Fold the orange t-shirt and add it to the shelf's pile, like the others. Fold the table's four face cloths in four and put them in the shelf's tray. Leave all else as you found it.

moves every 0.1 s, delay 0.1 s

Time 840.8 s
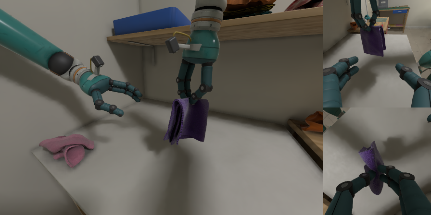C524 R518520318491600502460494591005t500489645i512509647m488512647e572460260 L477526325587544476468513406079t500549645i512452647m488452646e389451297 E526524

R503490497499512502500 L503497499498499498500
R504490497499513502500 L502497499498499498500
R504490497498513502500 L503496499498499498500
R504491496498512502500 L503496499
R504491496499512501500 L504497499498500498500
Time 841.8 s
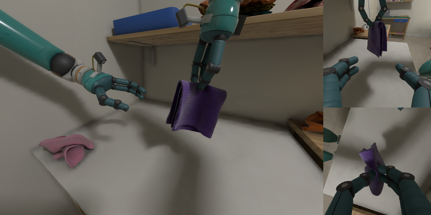C524 R522510314486599504507497600004t500489645i512509647m488512647e580454255 L480522324590536476472508404079t500549645i512452647m488452646e389452297 E526524

R505493496499513502500 L504498499498500499500
R505493495499512502500 L504498498498499498500
R505494495499512502500 L504498499498499498500
R506494495499513501500 L505498499498499498500
R506494495498513501500 L505498499498499498500
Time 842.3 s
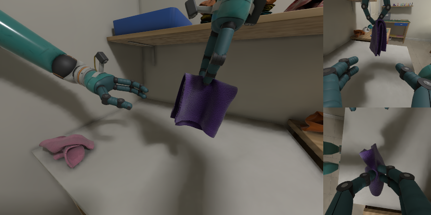C524 R525506312484599505531500595004t500489645i512509647m488512647e585452252 L483521323592532476473505404079t500549645i512452647m488452646e390453298 E526524

R506495495498512502500 L505499498498499498500
R506496495499512502500 L505499498498499498500
R506496495499513502500 L505499498
R506496495499513502500 L506499498498500498500
R507497494499512502500 L506499498498499498500
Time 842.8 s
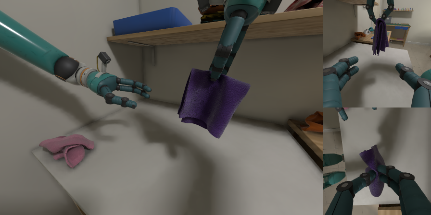C524 R529504309482598507553504585004t500489645i512509647m488512647e590451249 L486521322593528476474503403079t500549645i512452647m488452646e391454299 E526524

R507498494499512502500 L505499499498499498500
R506498494499512501500 L505499499
R506499495499511501500 L505500498498499499500
R505499497499508501500 L504500499498499499500
R503500497499506501500e504496496 L503500499
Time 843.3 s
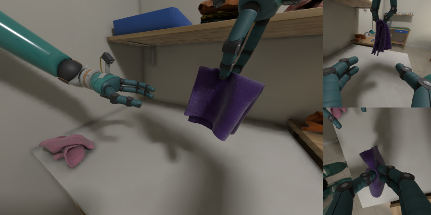C524 R532503306481598509569507572003t500489645i512509647m488511647e594450246 L489520321594525477476500403079t500549645i512452647m488452646e391455300 E526524

L502500500500500499500
hold
hold
hold
R501500500
